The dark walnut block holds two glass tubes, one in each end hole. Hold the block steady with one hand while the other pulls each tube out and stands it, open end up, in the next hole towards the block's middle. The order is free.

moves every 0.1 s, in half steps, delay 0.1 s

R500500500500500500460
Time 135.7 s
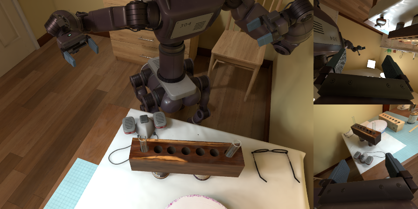C548 R430624423569537438432504427094e394646530 L593621453413549490514504401094e663666504

R503504496500502500460 L498506492495500498500
R507508487499504498460 L497516479489498497500
R514516476498506496500 L494528460481498495500
R519522464495508496500 L491540443473496492500
R523528455494510494467 L489548435466496492500
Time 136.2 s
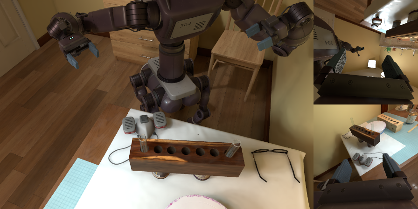C548 R433627418567534434429504430067e393647528 L592627446415550482515491402094e660669502

R528532451496514493500 L489550431462496489500
R532534446494516494500 L488550429462496489500
R532534446494516494500 L490550428462494489500
R533534443495516496500 L490550428462494489500
R534532442498516496500 L490550428462496489500
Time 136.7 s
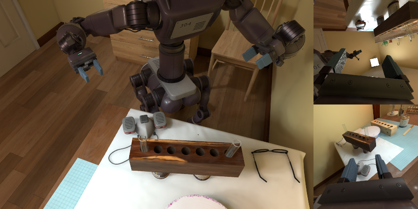C548 R441636404560527425421506439048e390648520 L589639427421548462517457411094e652678500

R536528441499516498500 L488550429463496491500
R538526445500516500500e476476436 L488550429463494491500e459538495
R541524446504516503500e492524424 L488548429462494489500e457536496
R543522445504516503500 L488550429462496489500e459534495
R544518444506516503500 L490550428462496489500e460530497
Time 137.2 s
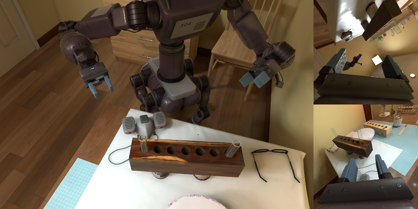C548 R451642390549528417413506451048e386649502 L586652408426539444514428432094e642687499

R545514445510516506500 L489548431463494491500e459530495
R546508447511516508500 L489544431463494491500e458526494
R549506448513516507500 L489548431462496489500
R550502450516514507500 L491548430462496489500
R551500451518514508500 L489548431463496491500
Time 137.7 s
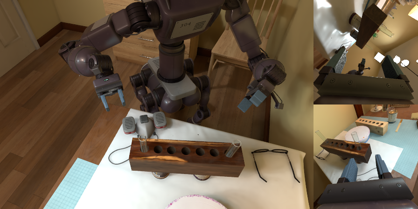C548 R464644376535539415407505464048e390658473 L583664390432524431509409460094e632693497

R550498454521514509500e511456384 L487546432463494491500
R549494457521512509500e515438387 L487546432463494491500
R549492461520512507500 L488544433463496491500
R549492464520512507500 L489540438467496493500
R543492467520510507500 L482530442474496494500
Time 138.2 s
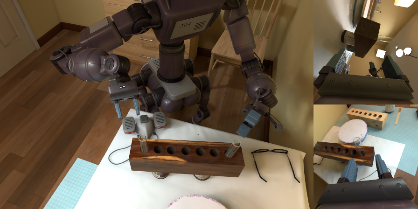C548 R476643365521557420403503476048e395643444 L580676372436505424502400492094e620696491

R536492473517508506500 L474518444484498495500
R528494480514506504500 L470508450491500496500
R521498484508504502500 L471504459
R513498491505502502500 L478502473
hold
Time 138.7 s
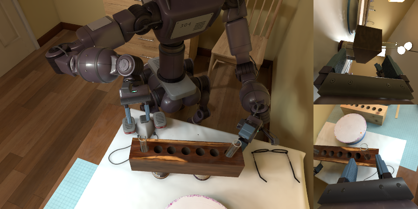C548 R483642359514565426402502482048e400632432 L573679360436500423500400500094e612693481

hold
hold
R501502497 L499500498
R504512486 L492496490
R507524476 L485490481e480492481
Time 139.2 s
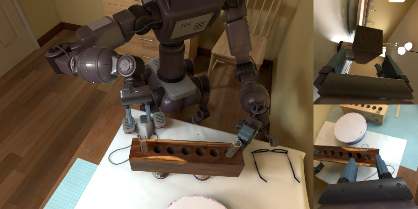C548 R483643358515566426402502482048e401632431 L572678359437500423500400500094e611692480

R508536466 L478492473e475488475
R511538462 L477498471e477486474
R512536459 L477498471e480484472
R511534462 L477500471e479484475
R507532467 L478500473e479484475
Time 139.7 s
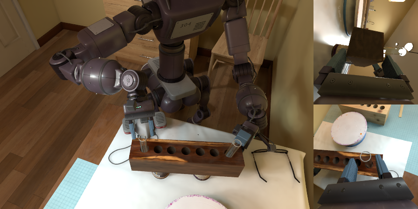C548 R485652348514566426402502482048e405637426 L566677352436500423500400500094e605689473

R506526474 L481500478e482486480
R503514485 L489500488e491490489
hold
R500500500 L500500500
R501500502499500498471 L500500500500500500489
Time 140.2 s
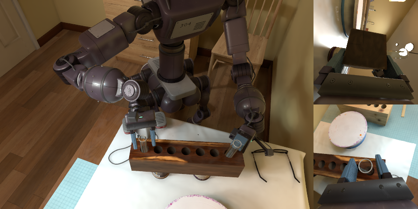C548 R486655345515566426402502482048e407640425 L564677349437500423500400500094e603687470

hold
hold
hold
hold
L500498500500500500500
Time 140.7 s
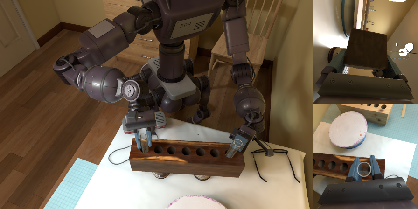C548 R486656345515565426402502482024e407640425 L564678349437500423500400500089e603687471

L500498500
R502500499500500500494 L500498500500500500493
L500498500500500500504
hold
hold
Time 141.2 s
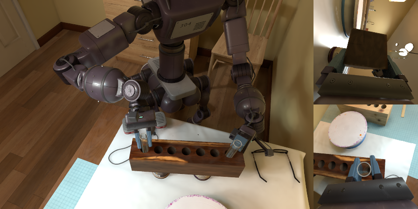C548 R486656345514566426402501482024e407640425 L564678349437500423500400500089e603687471

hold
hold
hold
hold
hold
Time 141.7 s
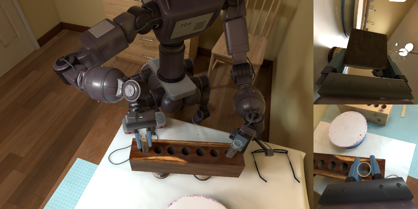C548 R486656345514566426402501482024e407640425 L564678349437500423500400500089e603687471

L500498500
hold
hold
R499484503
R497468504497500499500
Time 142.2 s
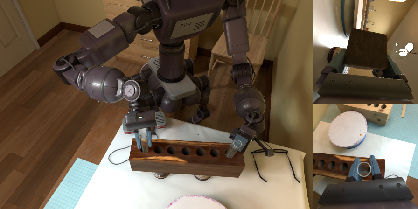C548 R486655345514566426402502482024e407639425 L564678349436500423500400500089e603687470

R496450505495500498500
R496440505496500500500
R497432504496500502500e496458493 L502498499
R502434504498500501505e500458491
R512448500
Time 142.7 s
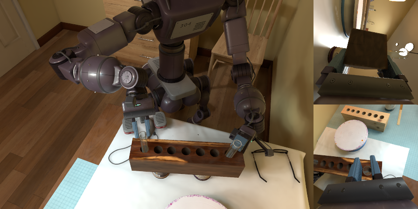C548 R486639346514563424402501482024e406631424 L564678349436500423500400500089e603687470

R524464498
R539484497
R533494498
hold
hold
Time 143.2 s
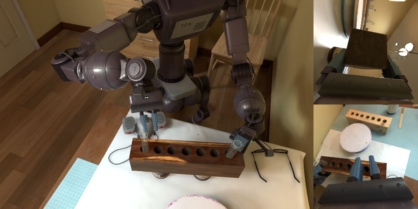C548 R492634345514563424402501482019e411630418 L564678349436500423500400500089e603687470

hold
hold
R494504506498500501529 L500500500500500500500
R489510513497500499500
R482518521496500500500
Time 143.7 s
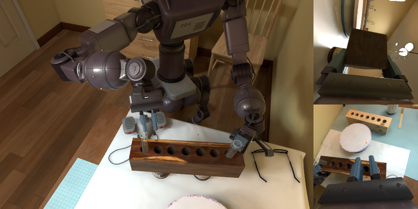C548 R491635347514562423402501482019e410630420 L564678349436500423500400500089e602686470

R477522524496500500500
R475524525496500500500
R476524522496500500500
R481520520496500500500
R485514515
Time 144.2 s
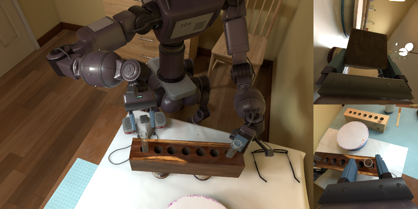C548 R485641352515559421402500482048e403631428 L564678349436500423500400500089e602686470

R493506508
hold
hold
hold
R502516492
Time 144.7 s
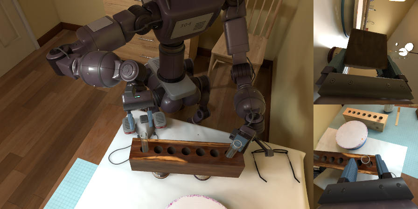C548 R484642353515559420402500482048e402632429 L564678349436500423500400500089e602687470

R504532482
R507546476
R509546475
R507542476
R505536479e509520495
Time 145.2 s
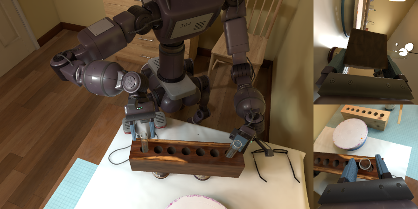C548 R486653348514559421402500482048e405639427 L564678349436500423500400500089e602687470

R503522489
hold
hold
R500500500499500498471
R500500500
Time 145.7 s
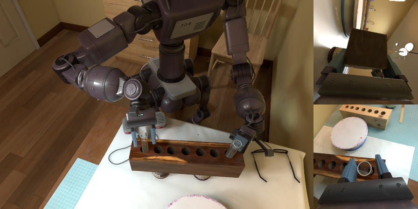C548 R486655346515559420402500482048e406640427 L564678349436500423500400500089e602686470

hold
hold
hold
hold
hold
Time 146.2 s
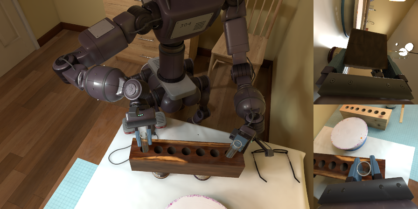C548 R486655346515558420402500482023e406641427 L564678349436500423500400500089e602686470

hold
R500498500500500500495
hold
hold
hold
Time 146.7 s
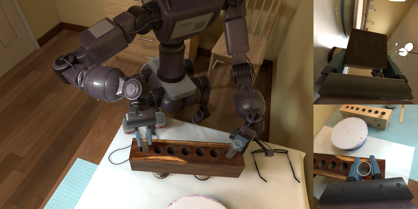C548 R486655346515558420402500482023e406640427 L564678349436500423500400500089e602686470

hold
hold
R498486501
R498470501
R498450501
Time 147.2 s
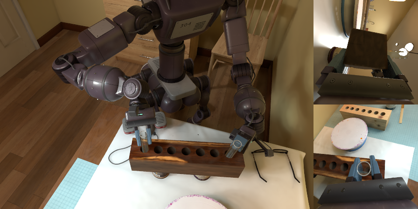C548 R486652346515558420402500482023e406639427 L564678349436500423500400500089e602686470

R498438501
R500432500
R502434499
R511448499
R524464498
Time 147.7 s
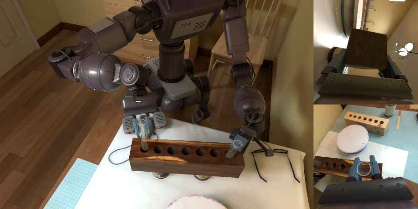C548 R487637346515558420402500482023e406631424 L564678349436500423500400500089e602686470

R540480498
R547492499
R545504498
R533510498
R520514498
